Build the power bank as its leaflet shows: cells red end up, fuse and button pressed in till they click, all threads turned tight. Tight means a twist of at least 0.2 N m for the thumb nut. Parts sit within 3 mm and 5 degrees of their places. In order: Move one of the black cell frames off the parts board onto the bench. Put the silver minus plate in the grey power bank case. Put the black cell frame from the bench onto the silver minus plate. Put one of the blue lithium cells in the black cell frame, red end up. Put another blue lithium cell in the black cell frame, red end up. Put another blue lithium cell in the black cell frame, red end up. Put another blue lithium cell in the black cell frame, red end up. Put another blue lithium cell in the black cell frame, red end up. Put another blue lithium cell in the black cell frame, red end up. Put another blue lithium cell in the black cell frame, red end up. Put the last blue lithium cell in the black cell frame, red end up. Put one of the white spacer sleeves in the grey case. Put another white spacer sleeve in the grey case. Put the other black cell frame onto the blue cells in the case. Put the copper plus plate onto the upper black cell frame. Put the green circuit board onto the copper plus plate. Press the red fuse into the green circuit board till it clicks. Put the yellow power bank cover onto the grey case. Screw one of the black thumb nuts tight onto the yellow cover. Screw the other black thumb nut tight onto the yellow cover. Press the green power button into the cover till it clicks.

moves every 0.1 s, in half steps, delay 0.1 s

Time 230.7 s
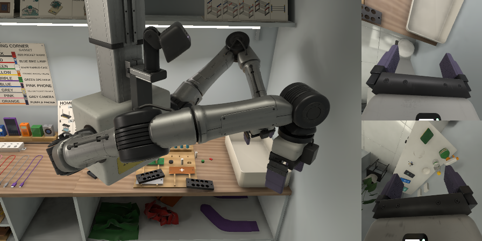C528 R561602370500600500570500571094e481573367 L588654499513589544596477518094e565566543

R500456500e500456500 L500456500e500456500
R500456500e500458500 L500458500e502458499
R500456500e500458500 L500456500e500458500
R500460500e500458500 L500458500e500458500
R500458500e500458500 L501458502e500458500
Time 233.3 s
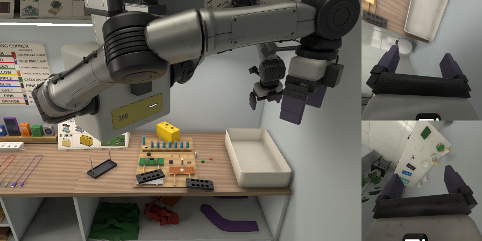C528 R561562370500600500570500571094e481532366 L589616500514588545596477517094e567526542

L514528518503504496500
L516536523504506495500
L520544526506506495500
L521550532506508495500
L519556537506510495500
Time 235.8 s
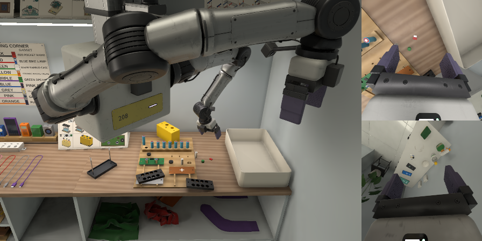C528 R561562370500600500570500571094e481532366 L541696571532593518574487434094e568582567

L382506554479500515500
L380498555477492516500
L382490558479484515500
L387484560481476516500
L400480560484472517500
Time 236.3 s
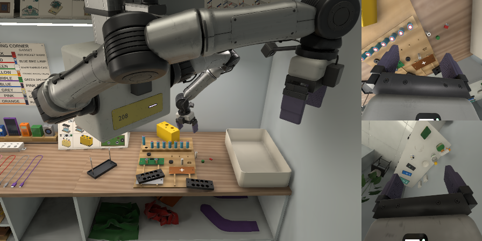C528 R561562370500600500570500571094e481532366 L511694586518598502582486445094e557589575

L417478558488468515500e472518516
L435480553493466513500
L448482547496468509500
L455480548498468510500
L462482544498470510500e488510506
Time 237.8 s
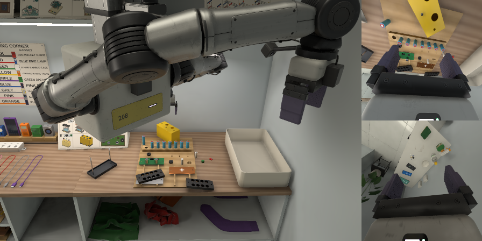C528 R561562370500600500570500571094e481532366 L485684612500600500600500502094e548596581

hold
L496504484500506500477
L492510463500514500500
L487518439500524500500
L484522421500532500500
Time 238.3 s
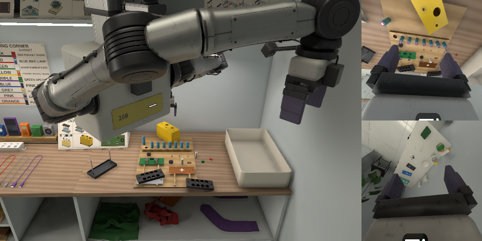C528 R561562370500600500570500571094e481532366 L484686605500600500600500493092e548596580

L479528407500536500500
L478534404498538501500
L478540404498538501500
L480544404500538500500
L480546404500538500500
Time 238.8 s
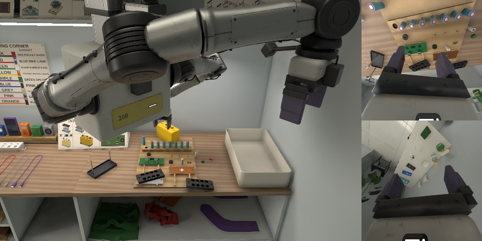C528 R561562370500600500570500571094e481532366 L478695581500600500592500460071e546603580

L479548403500538500500
L480548404500538500500e477562489
L480550404500538500500
L480550404500538500500
L477552406500538500500
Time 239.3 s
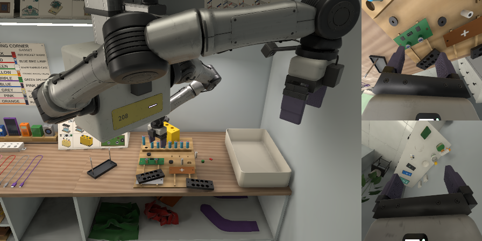C528 R561562370500600500570500571094e481532366 L473708555500600500573500431071e539619577

L478556408498538501500
L480560409498536501500
L483560414500534500500
L483556419500532500500
L486544438500524500500e484558456
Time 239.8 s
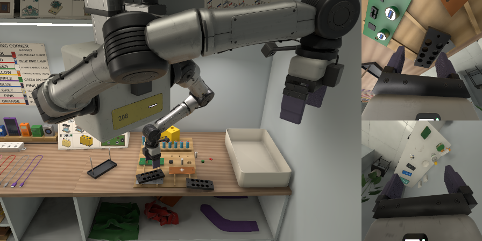C528 R561562370500600500570500571094e481532366 L467723532500600500547500412071e530638568

L492530457500516500500e492538466
L497514481500508500500
hold
L501500502
L500500500500500500500
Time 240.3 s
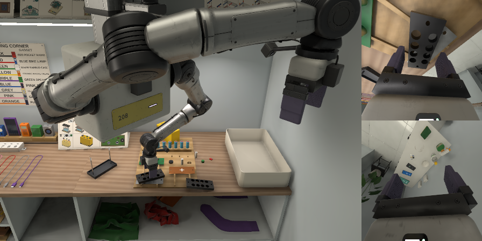C528 R561562370500600500570500571094e481532366 L466727527500600500540500409071e529643563

L500502500
L498512501
L496524502500502500500
L497530499
L497528499
L500518500
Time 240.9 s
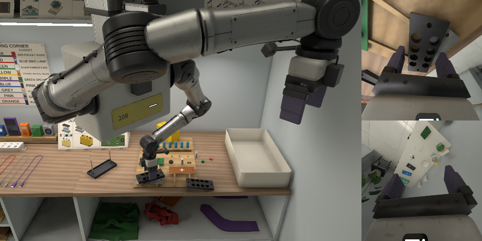C528 R561562370500600500570500571094e481532366 L466732527500600500539500408071e527646562

L500510500
hold
L500502500
L500500500500500500460
L500500500500500500460
L500500500500500500460
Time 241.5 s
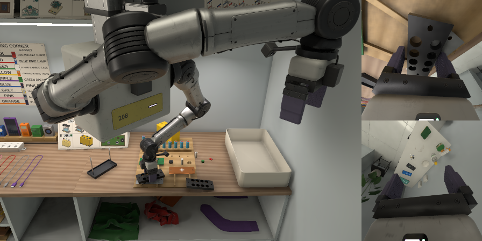C528 R561562370500600500570500571094e481532366 L466734527500600500540500408071e527646561

hold
hold
L500500500500500500460
L500500500500500500490
L500500500500500500490
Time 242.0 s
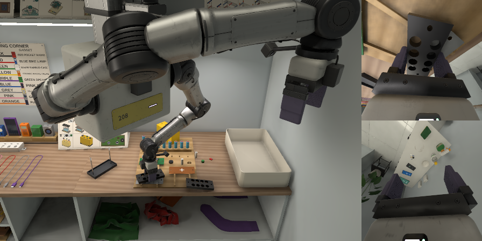C528 R561562370500600500570500571094e481532366 L466734527500600500540500408059e527646561

L500500500500500500490
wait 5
L497478499
L488458499500496500500
L461442502500486500500
L428440501500474500500
L402446498500466500500
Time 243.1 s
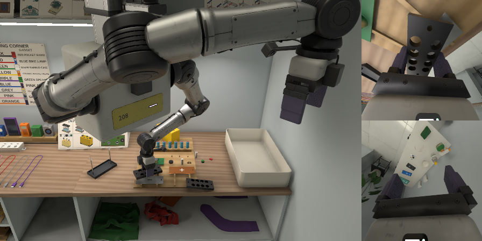C528 R561562370500600500570500571094e481532366 L458724527500600500548500412059e522644565

L395462497500462500500
L401502499500464500500e411520496
L406542501500466500500
L414568499500470500500
L423572499500472500500
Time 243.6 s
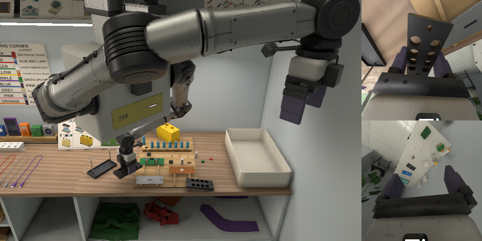C528 R561562370500600500570500571094e481532366 L433727527500600500573500432059e498649564

L443558498500478500500
L462538499501486502500
L482518500501494502500
L494506501
hold
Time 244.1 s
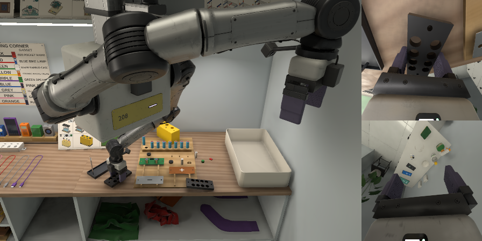C528 R561562370500600500570500571094e481532366 L423737527500600500581500441059e488652559

hold
L500502500
L500506500
L500510500
L502510499
L503510501
L501508502
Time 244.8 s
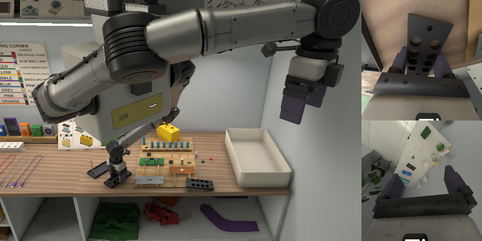C528 R561562370500600500570500571094e481532366 L424739526500600500581500441059e488653558

L498506501500500500510
L500500500500500500508
hold
hold
hold
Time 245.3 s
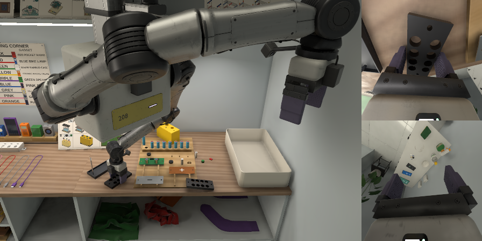C528 R561562370500600500570500571094e481532366 L424739527500600500581500441069e488653558

hold
hold
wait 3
L500484500
L504466500500502500500
L522446500500514500500
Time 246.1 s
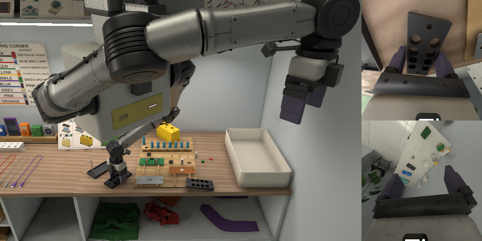C528 R561562370500600500570500571094e481532366 L424735527500600500580500440067e489652560

L546432494500530500504
L576430490500546500500
L597442488500558500500
L606472488499566498500e610498495
L607502486499568498500e609502480
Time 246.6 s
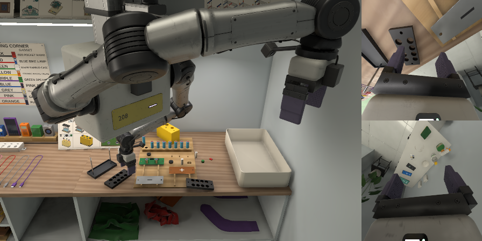C528 R561562370500600500570500571094e481532366 L443721525500600500549500413071e510648564

L603532486500564500500
L595548487500560500500
L574544491500546500500
L551530494500530500500
L524514499500516500500
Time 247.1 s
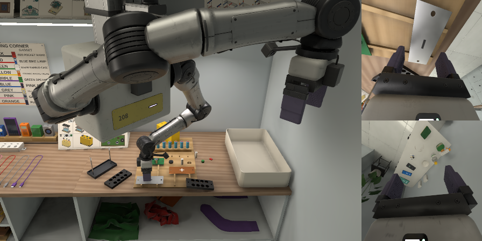C528 R561562370500600500570500571094e481532366 L464730522500600500504500400071e529649558

hold
L500500500
hold
hold
hold
L497514499
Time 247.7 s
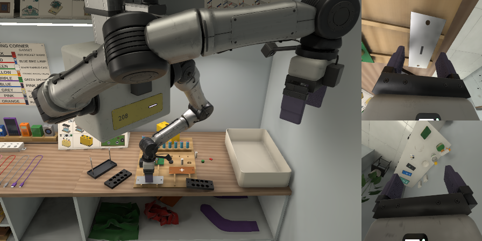C528 R561562370500600500570500571094e481532366 L466730521500600500502500400071e530648557

L497528499
L497530499
L500524500
L501516502
L500508500
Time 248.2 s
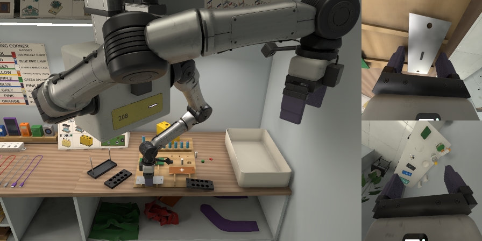C528 R561562370500600500570500571094e481532366 L465737522500600500502500400071e528651555

hold
L502502499
L502500499500500500460
L500500500500500500460
L500500500500500500460
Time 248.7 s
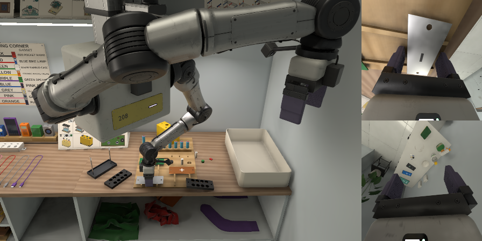C528 R561562370500600500570500571094e481532366 L465737521500600500502500400071e528651555

hold
L500500500500500500460
L500500500500500500460
L500500500500500500490
L500500500500500500490
L500500500500500500490
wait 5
L498480501
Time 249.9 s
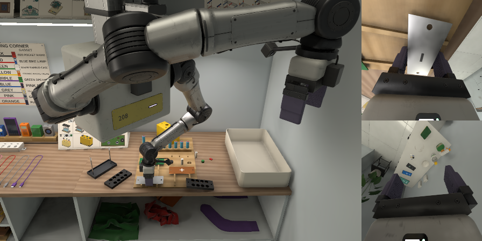C528 R561562370500600500570500571094e481532366 L465737521500600500502500400059e528651555

L492458502500496500500
L471440508500484500500
L446436512500472500500
L429438516500466500500e450496526
L423446517500462500500
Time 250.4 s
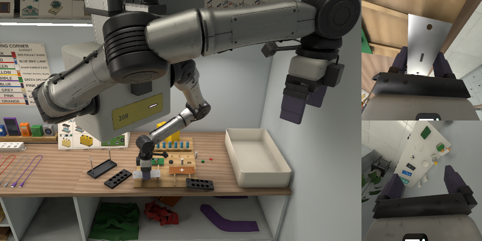C528 R561562370500600500570500571094e481532366 L458724523500600500516500401059e523648561

L423452517500460500500
L423456517500462500500
L423464517500462500500
L425472516500462500500
L423478517500460500500
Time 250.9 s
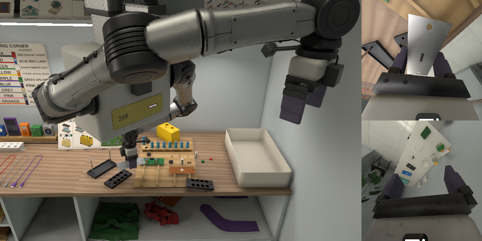C528 R561562370500600500570500571094e481532366 L438713528500600500549500413059e505646567

L423482517500460500500
L426484518500462500500e433490505
L431486515500466500500
L446488512500474500500
L463492508500482500500
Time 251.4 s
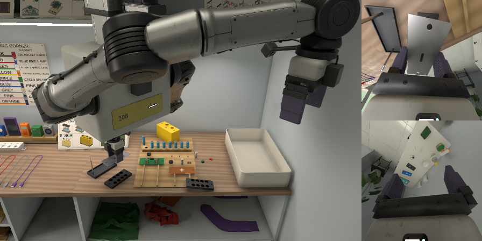C528 R561562370500600500570500571094e481532366 L419709532500600500575500434059e488643569

L482496505500490500500
hold
hold
hold
L489500510
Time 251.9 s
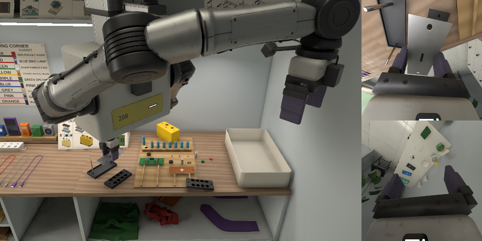C528 R561562370500600500570500571094e481532366 L415708533500600500579500439059e486642569

L476500519
L456498534
L443500543
L439502547
L442504545
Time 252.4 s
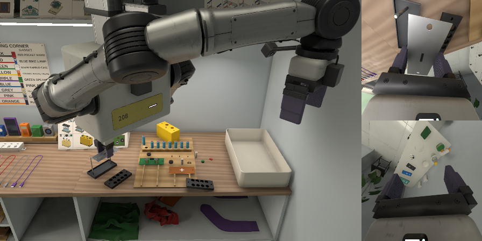C528 R561562370500600500570500571094e481532366 L404708541500600500579499439059e478640569

L456508534e469498489
L472510524
R500500500 L488508508
hold
L500500500
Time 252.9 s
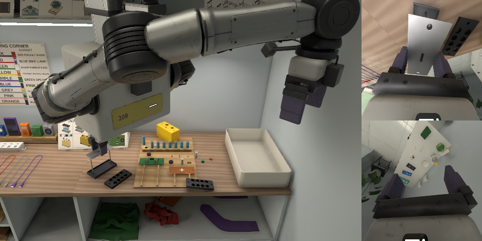C528 R561562370500600500570500571094e481532366 L397710547500600500579500439059e473639568

hold
hold
hold
hold
L501500497
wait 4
L501504502
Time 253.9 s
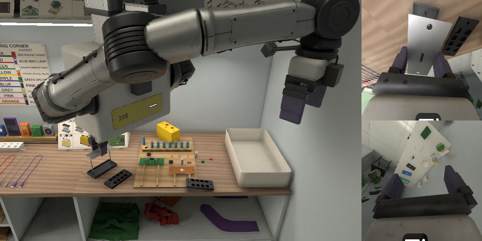C528 R561562370500600500570500571094e481532366 L398710547500600500579500439059e473640568

L501508502
L500510500
L500510500
L500510500
L500510500
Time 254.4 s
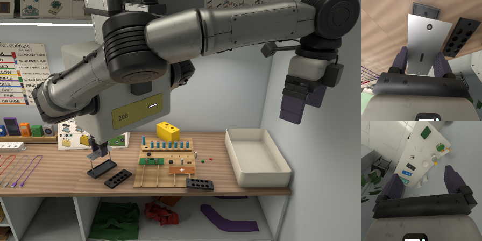C528 R561562370500600500570500571094e481532366 L398713547500600500579500439059e473640567

L498510501
L498510501
L500510500
L500512500
L501512502
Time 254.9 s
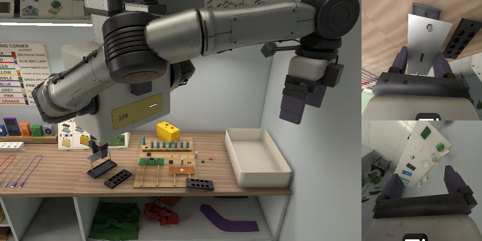C528 R561562370500600500570500571094e481532366 L398716547500600500579500439059e472641566

L501510502
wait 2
L500500500
hold
L500502500
L500516500
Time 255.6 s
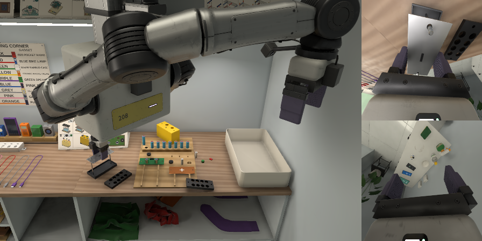C528 R561562370500600500570500571094e481532366 L398717547500600500579500439059e472642565

L500532500
L502548499
L500554500
L500556500
L500552500
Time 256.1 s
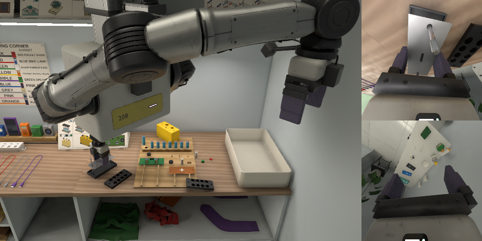C528 R561562370500600500570500571094e481532366 L398729547500600500579499439059e469645560

L500540500
L500526500
L500514500
L500508500502500499510
L500504500502500499508
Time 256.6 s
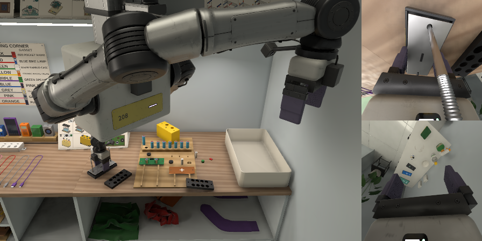C528 R561562370500600500570500571094e481532366 L398736547500600500579500439059e467647556

hold
L500500500
hold
hold
hold
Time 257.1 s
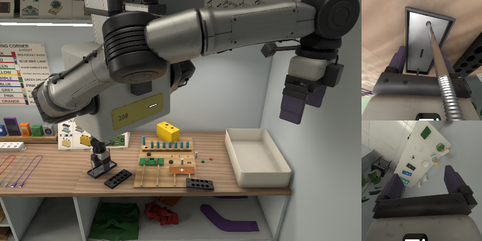C528 R561562370500600500570500571094e481532366 L398736547501600501579500439067e467648556

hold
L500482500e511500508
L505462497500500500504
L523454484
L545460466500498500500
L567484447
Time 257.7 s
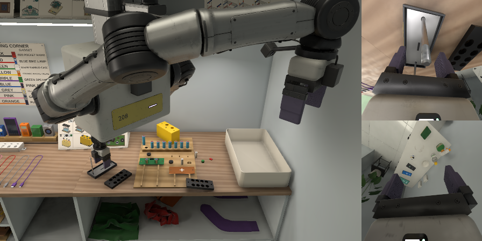C528 R561562370500600500570500571094e481532366 L402728543500600501579500439067e474646561

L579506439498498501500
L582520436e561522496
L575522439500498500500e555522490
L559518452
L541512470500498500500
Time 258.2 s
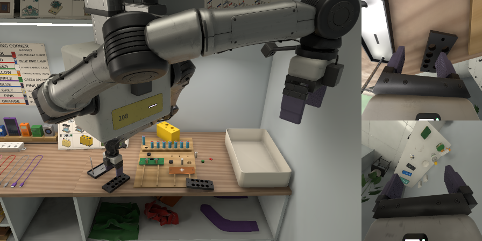C528 R561562370500600500570500571094e481532366 L421731528500600501580501440071e488651561

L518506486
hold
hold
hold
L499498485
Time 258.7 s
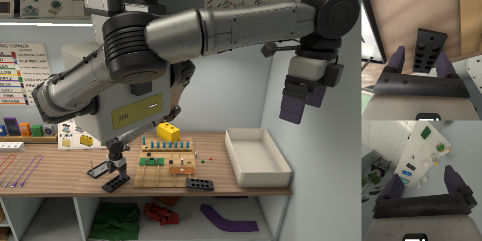C528 R561562370500600500570500571094e481532366 L423732526500600501581501441071e489651561

L496496471
L496498462
L494498467
L496498479
hold
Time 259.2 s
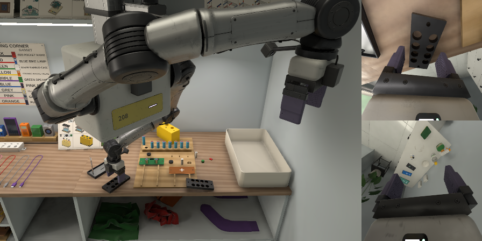C528 R561562370500600500570500571094e481532366 L422731519500600501581501441071e487653558

hold
hold
L500514500
L501528502
L500530500
